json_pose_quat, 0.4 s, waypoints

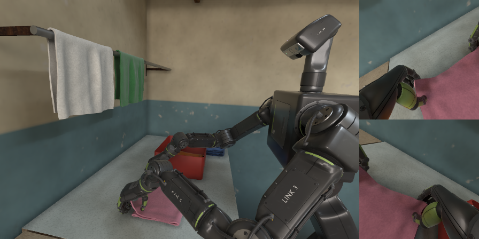R 587 -49 29, 2 19 -98, 100 2 3, 25, tips 15 29 123, 21 68 125, 4 70 125, -12 66 122, -27 68 109. L 580 154 29, 3 -20 -98, -100 -3 -2, 34, tips 15 -22 125, 21 -71 125, 4 -71 125, -13 -72 122, -28 -74 109. Base. Camera 300 682 487, 23 -95 -21, -97 -24 4
{"right": {"position": [0.587, -0.049, 0.029], "rotation": [0.058, -0.694, -0.713, -0.076], "gripper": 0.025, "thumb": [0.015, 0.029, 0.123], "index": [0.021, 0.068, 0.125], "middle": [0.004, 0.070, 0.125], "ring": [-0.012, 0.066, 0.122], "little": [-0.027, 0.068, 0.109]}, "left": {"position": [0.580, 0.154, 0.029], "rotation": [0.062, 0.712, -0.695, 0.078], "gripper": 0.034, "thumb": [0.015, -0.022, 0.125], "index": [0.021, -0.071, 0.125], "middle": [0.004, -0.071, 0.125], "ring": [-0.013, -0.072, 0.122], "little": [-0.028, -0.074, 0.109]}, "base": [0.000, 0.000, 0.000]}

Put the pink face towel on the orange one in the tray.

{"right": {"position": [0.587, -0.050, 0.036], "gripper": 0.026, "thumb": [0.015, 0.027, 0.124], "middle": [0.004, 0.068, 0.125], "ring": [-0.012, 0.064, 0.122], "little": [-0.027, 0.066, 0.109]}, "left": {"position": [0.580, 0.153, 0.035], "rotation": [0.062, 0.712, -0.695, 0.079], "index": [0.021, -0.072, 0.126], "middle": [0.004, -0.072, 0.125], "ring": [-0.012, -0.072, 0.122]}}
